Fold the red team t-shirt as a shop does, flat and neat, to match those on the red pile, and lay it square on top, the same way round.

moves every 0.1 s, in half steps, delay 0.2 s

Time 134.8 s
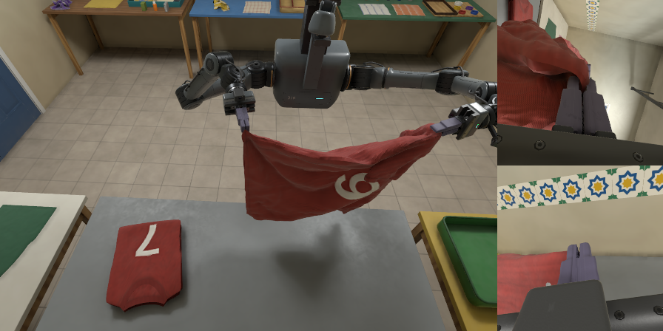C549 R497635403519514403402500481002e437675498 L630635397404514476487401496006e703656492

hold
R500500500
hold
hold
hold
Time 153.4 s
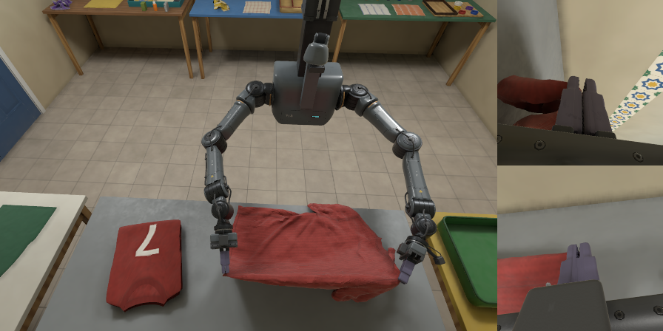C549 R478742336507534406400500493002e461723476 L628742327443521421488402483006e670713459

hold
hold
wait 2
R500502500
R499508498 L501508497499502494500
R499518498503502501500 L500516496496504489500
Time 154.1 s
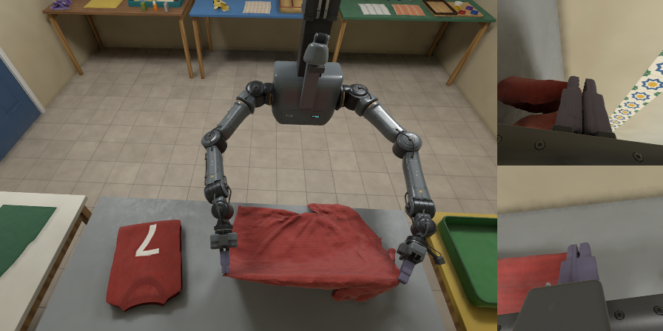C549 R478742336507534406400500493002e461723476 L628742327443521421488402483006e670713459

R500530496505502501500 L498524492495504484500
R500538496507500500500 L496530493495506480500
R498538497507500500500 L499530494494506478500
R499536498508500502500 L499530494491506477500
R500536500508500502500 L498530497491506477500
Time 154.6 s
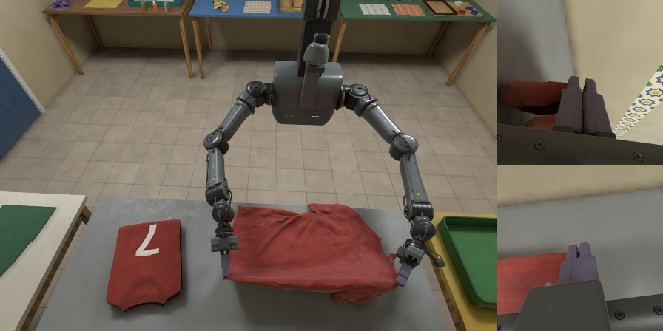C549 R478750335506538408400500493002e464724475 L627748326442526422473404488006e664714457

R500532500507502500500 L499530498494506478500
R500530500507502500500 L499528498494506478500
R500528500507500500500 L499526498493506476500
R498526501507500500500 L500526500494508478500
R499522503505502501500 L499524503495512480500
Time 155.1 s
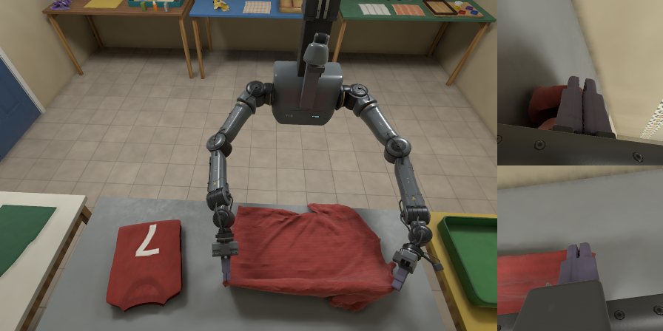C549 R478759335506545411400500494002e467725473 L627757325444532424453412497006e658717455

R501520506505502501500 L499522505495514480500
R500520512507502500500e495496503 L500520507495512480500
R501516513507502500500 L499520510495512480500
R500514516 L501520513495514480500
R502516520504502500500 L502520515493514481500
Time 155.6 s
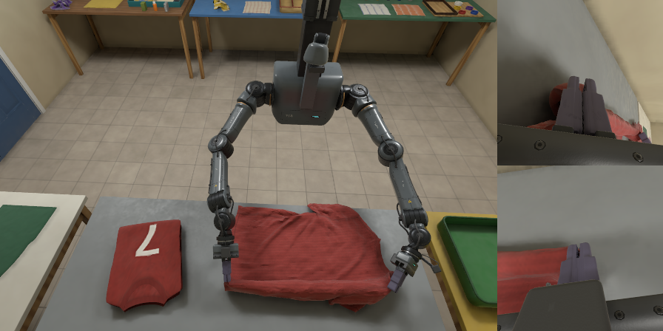C549 R478765337504550414400499495002e467725473 L627763326443539428437423508006e653719454

R501516521507502500500 L502520515493514481500
R501516521507502500500 L500518516496514481500
R501516521505502501500 L499516514496514481500
R501516521504502500500 L502516515495514480500
R501518521506502499500 L500520516495514480500
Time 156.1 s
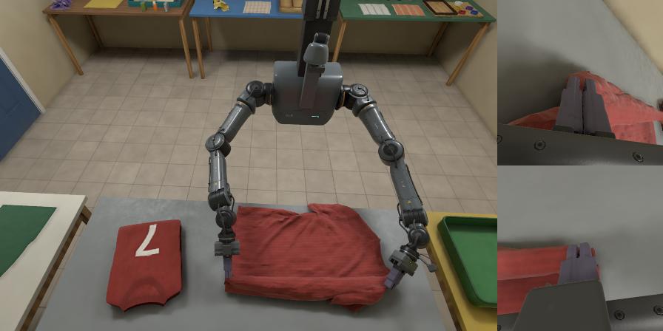C549 R479769343503555417400499496002e463727476 L627768330442546433426437521006e655718454

R501520521507502500500 L500518516494516482500
R501520521507502500500 L500516516495516484500
R502520522509502499500 L500516516495516484500
R502520522509502499500 L500516516494518482500
R502520522507502500500 L500518516494518482500e508494502
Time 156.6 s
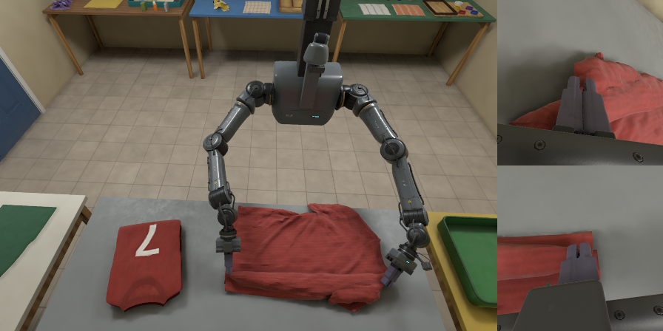C549 R479775349502560420400500498002e461729478 L627773335441553439420452536005e657717454

R500522523507502500500 L500516516494518485500
R501524525508502502500 L501514518495518484500
R501522525508502502500 L500516519495516484500
R502516520506502499500 L499510514495512487500
R501512513504502500500 L502508511497510490500
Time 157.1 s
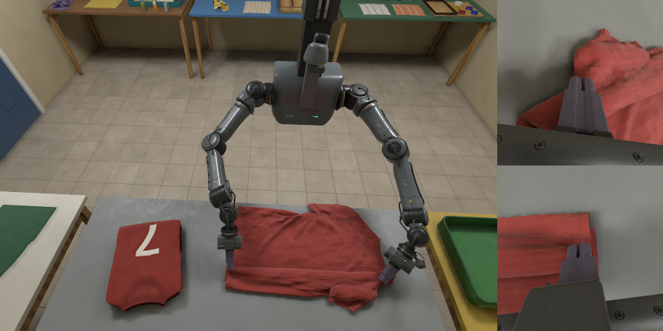C549 R479781355500566425400499500002e459731481 L627778340440559446421467552002e659715455

R500508507 L503504505
hold
hold
hold
hold
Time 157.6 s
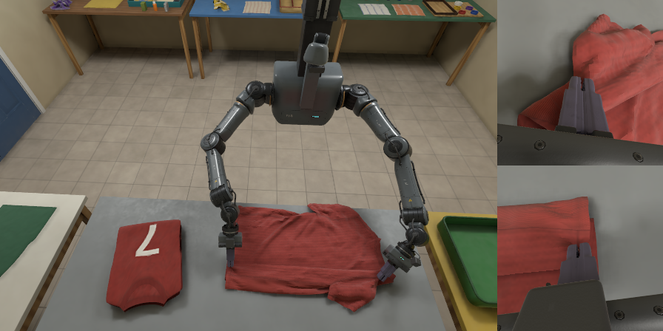C549 R480783358499568427400500501002e458732481 L627779342440561449423473557002e659714455

L500500500499500498528
hold
hold
hold
hold
hold
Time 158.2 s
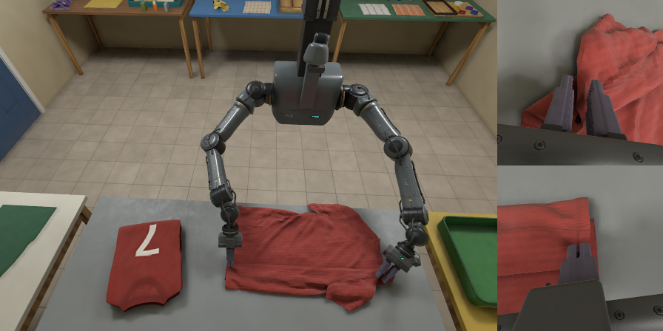C549 R480783358499568427400500501002e458732481 L627779341441562448422473557030e659714455

hold
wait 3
L509492507
L517482513e538480512
L528472520501500502500e550470517
L529464525501500502503e551462523
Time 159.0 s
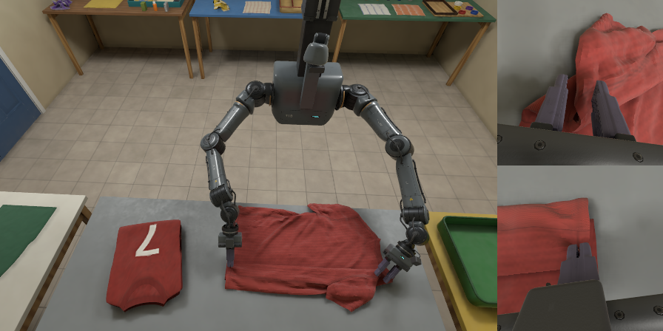C549 R479783358499568427400500500002e458732481 L629777343441562448422473557030e663711456

L522458522500498500500
L511456519499496498509
L506456515500490496500
L504454511499486494516e532458523
L503452510498486492500e530466524
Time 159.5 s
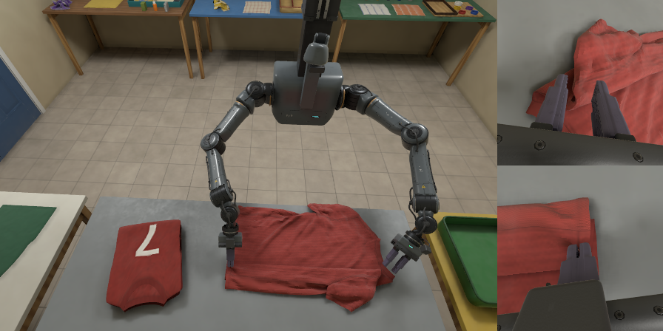C549 R480783358499568427400500500002e458732481 L634766348444562445420474554039e676699462

L502450511498486492507e529470525
L499446510498484492500
L500446507498484492507
L498444504497484495500
L495446503497486495504
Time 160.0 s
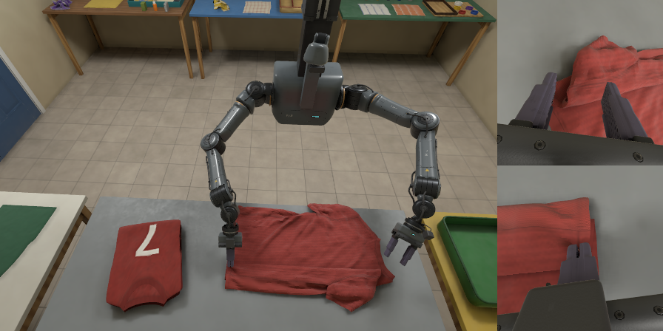C549 R480783358499568427400500500002e458732481 L635752351457564436411482542060e683690468

L492454502499488494500
L493466500500492496500
L495482499499496498500
hold
hold
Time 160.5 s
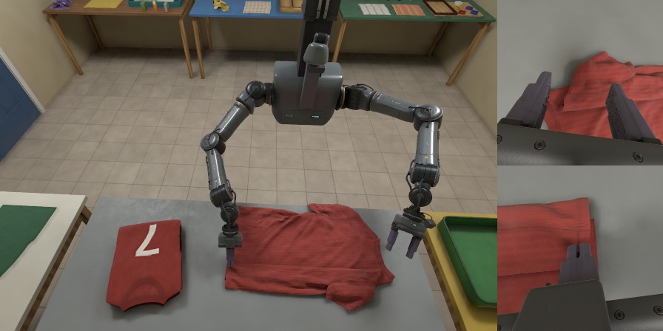C549 R480783358499568427400500501002e458732481 L633741351466564431407486533064e683684470

hold
R502500499 L502500499
R505500497 L505500501 B500500499
R511500496500498500500 L512500505500498500500 B500500496
R519500493500496500500 L518500508 B500500493
R526500489500496500500 L526500508500496500500 B500500491
